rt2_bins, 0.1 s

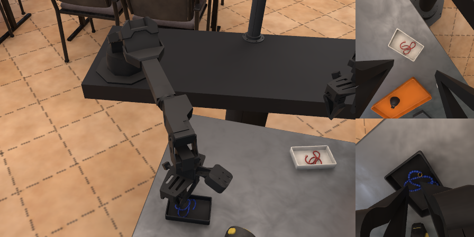R 602 -198 35, 15 3 -99, -92 37 -13, 19. L 387 184 177, 0 -1 -100, -47 88 -1, 66. Camera 1063 -149 760, -72 -9 -69, -12 99 -1

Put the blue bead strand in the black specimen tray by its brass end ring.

0 128 128 144 129 125 127 65 128 128 128 128 128 128 0
